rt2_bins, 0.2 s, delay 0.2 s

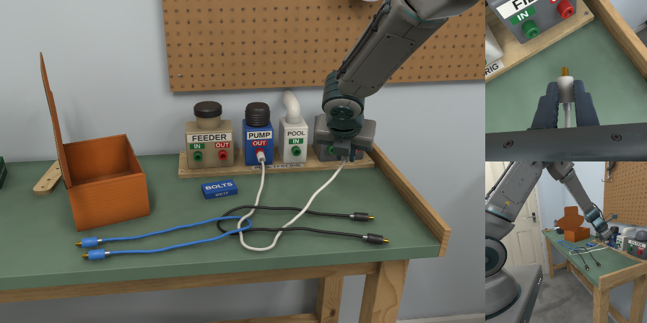R 578 301 914, 60 -5 -80, -9 -100 0, 16. Camera -285 277 1333, 85 26 -46, 28 -96 -1

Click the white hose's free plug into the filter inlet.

0 139 131 121 128 127 155 255
